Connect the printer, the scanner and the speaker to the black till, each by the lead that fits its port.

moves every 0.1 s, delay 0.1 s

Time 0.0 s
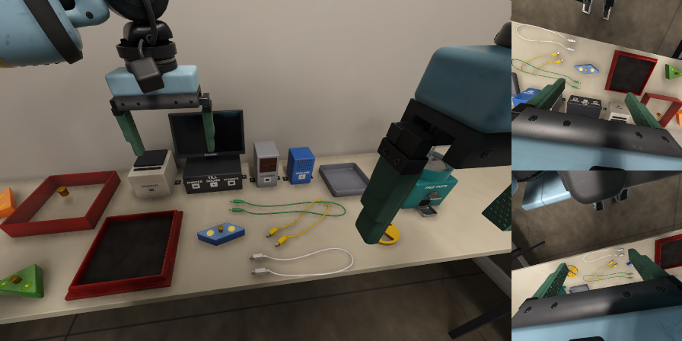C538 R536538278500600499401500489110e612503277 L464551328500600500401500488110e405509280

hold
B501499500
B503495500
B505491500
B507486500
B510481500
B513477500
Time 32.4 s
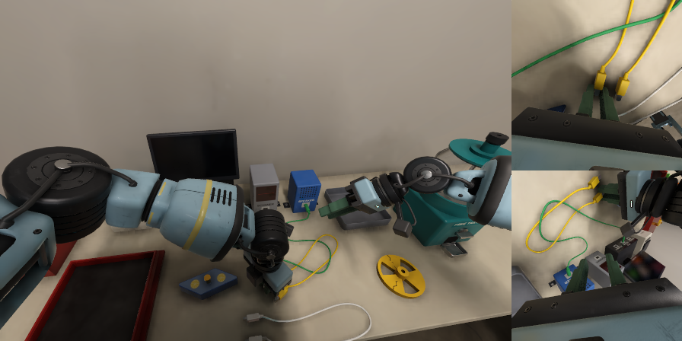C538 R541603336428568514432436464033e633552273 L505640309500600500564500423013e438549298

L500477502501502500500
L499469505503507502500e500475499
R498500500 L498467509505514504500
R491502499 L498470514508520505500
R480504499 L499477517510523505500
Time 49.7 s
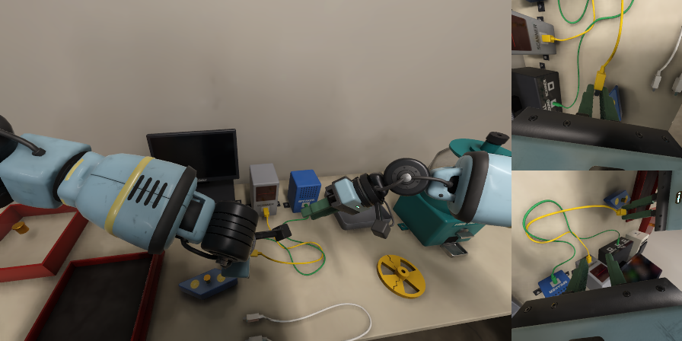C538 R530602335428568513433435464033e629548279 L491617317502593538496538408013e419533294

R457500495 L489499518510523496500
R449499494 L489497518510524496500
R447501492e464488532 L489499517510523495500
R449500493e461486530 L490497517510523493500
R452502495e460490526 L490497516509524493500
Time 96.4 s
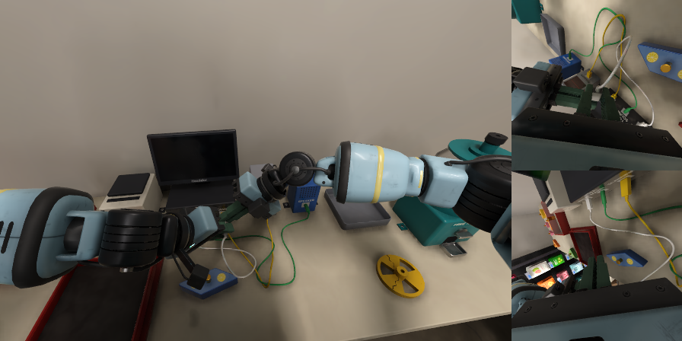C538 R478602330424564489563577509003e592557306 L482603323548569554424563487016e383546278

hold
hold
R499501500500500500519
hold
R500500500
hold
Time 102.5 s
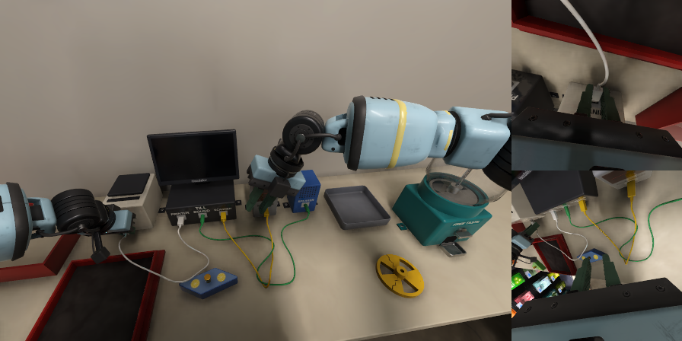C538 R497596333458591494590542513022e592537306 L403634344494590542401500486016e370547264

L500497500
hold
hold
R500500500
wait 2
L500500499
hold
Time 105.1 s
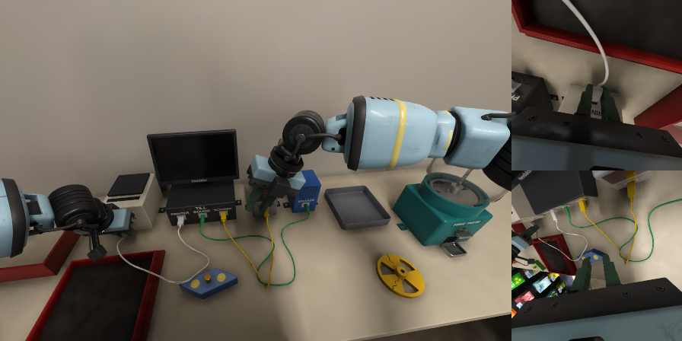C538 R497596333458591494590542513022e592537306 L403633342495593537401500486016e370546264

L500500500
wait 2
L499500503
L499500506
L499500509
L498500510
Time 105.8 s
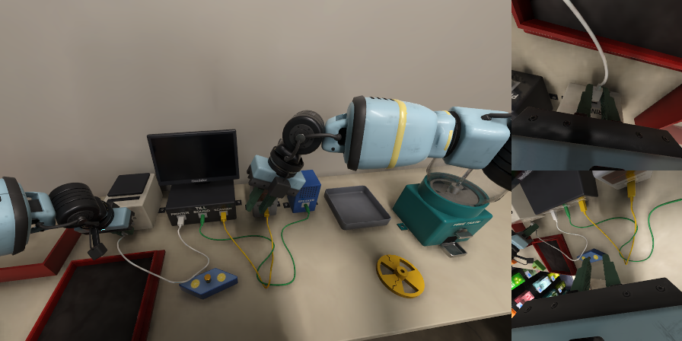C538 R497596333458591494590542513022e592537306 L403633343495593536401500486016e371546265

L498500512
L498500515
hold
L498500512
hold
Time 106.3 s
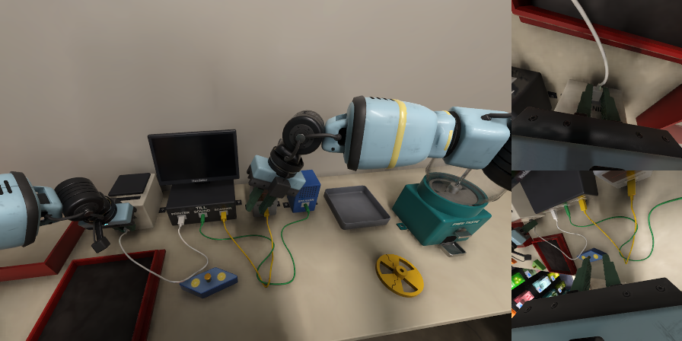C538 R497596334458591494590542513022e591537307 L402633347495594535401500486016e373547268

hold
L499500504
L500500499
L501500498
hold
hold
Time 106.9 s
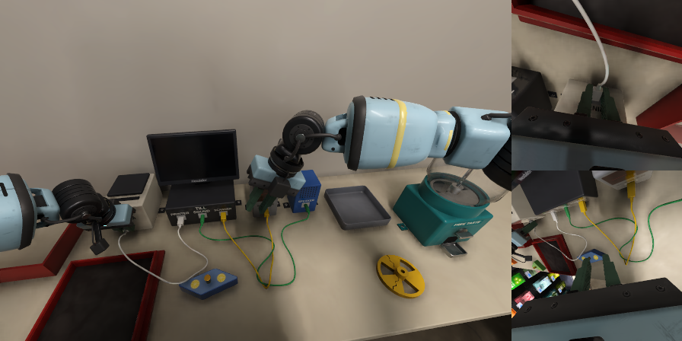C538 R497596333458591494590542513022e592537305 L402633346495593536401500486016e372547266

hold
L501500497
L501500495
hold
hold
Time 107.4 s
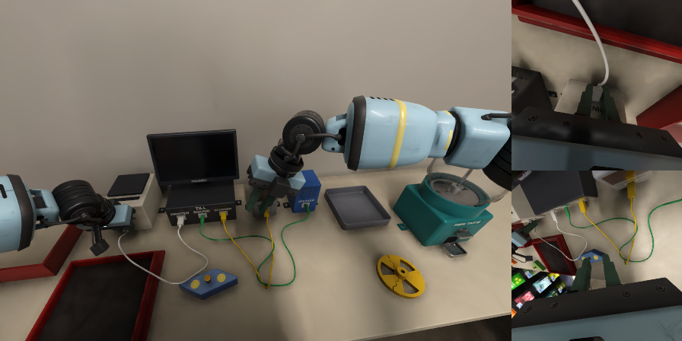C538 R497596333458591494590542513022e592537305 L402633346495593537401500486016e372547265

hold
L501499495499501500514
hold
L500499497
hold
hold
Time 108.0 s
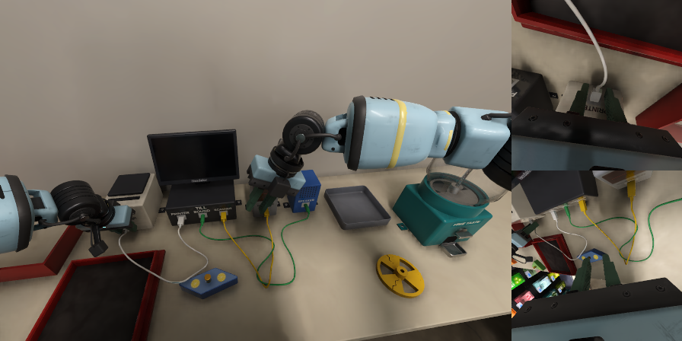C538 R497596333458591494590542513022e592537306 L403633345495593536401500487030e371547266

hold
hold
L501490493
L502480486
L501471478
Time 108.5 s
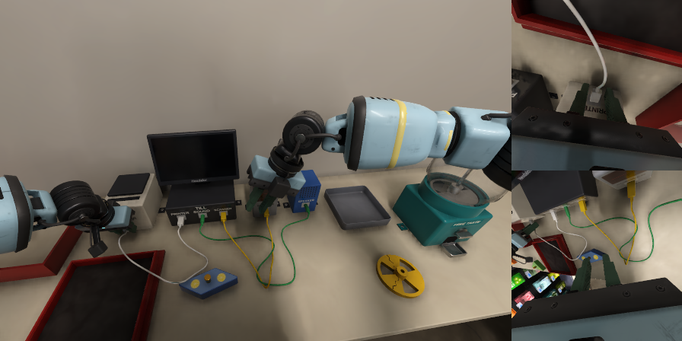C538 R497596333458591494590542513022e592537306 L403633344495593536401500487030e370546264

L500467472500500500530
L496463465
L493463459e481489459
L492467461
L493472466
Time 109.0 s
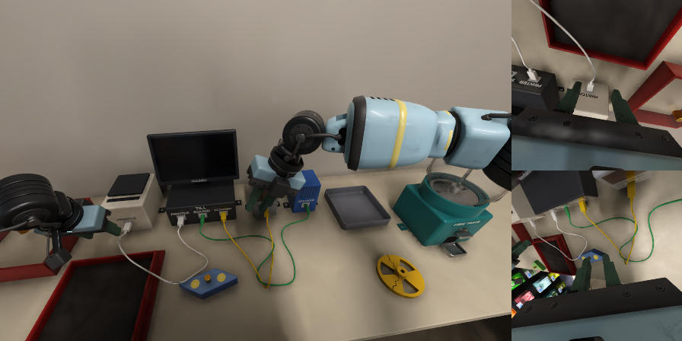C538 R497596333458591494590542513022e592537306 L402614327495593537401500486060e361539247

L494479475
L496487483499500501500
L498494492
L499497498
hold
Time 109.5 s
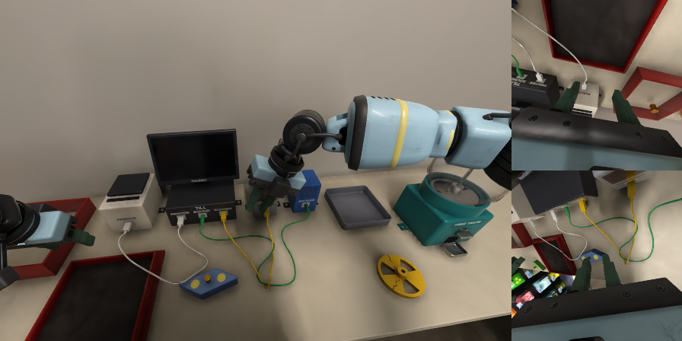C538 R497596333458591494590542513022e592537305 L399604315495593536401500486060e357540234

hold
hold
hold
hold
hold
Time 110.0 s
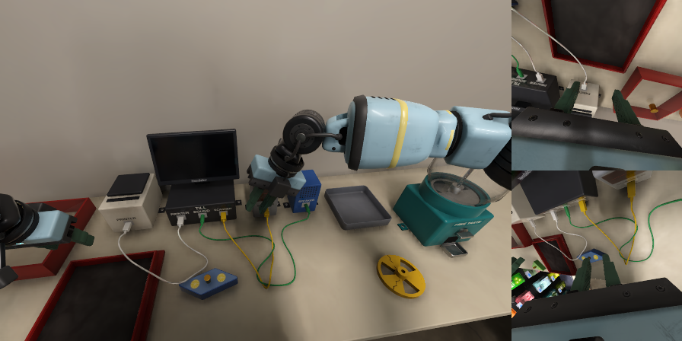C538 R497596333458591494590542513022e592537305 L399603315495593536401500486060e357540234

hold
hold
hold
hold
hold
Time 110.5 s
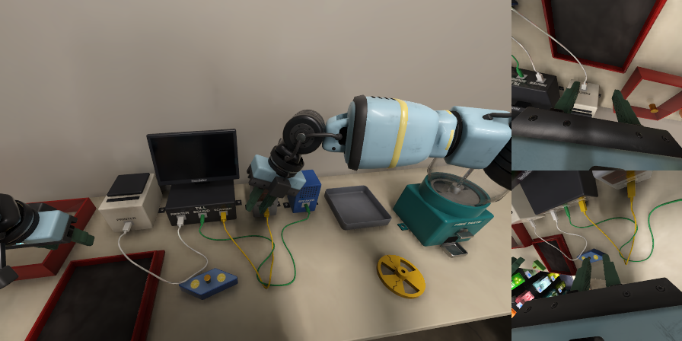C538 R497596333458591494590542513022e592537305 L399603315495593536401500486060e357540234

done
